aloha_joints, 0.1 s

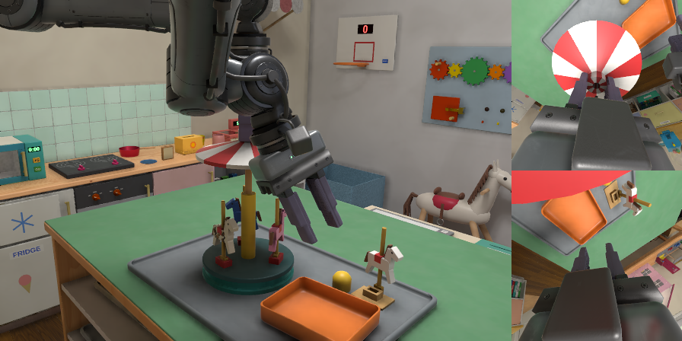R joints -15 18 -54 94 70 -61 -81, 241 -202 166, 27 -35 -90, 90 -24 36, 33. L joints -5 4 -44 102 -8 -95 7, 283 -9 265, 0 0 -100, -71 -71 0, 35. Torso joints 749. Base. Camera -203 -550 398, 66 71 -27, 73 -68 1
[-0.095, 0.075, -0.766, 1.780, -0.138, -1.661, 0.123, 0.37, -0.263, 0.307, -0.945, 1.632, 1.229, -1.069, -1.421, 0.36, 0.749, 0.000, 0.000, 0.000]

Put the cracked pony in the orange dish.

[-0.097, 0.071, -0.763, 1.804, -0.139, -1.688, 0.121, 0.22, -0.263, 0.307, -0.946, 1.632, 1.230, -1.069, -1.421, 0.36, 0.749, 0.000, 0.000, 0.000]
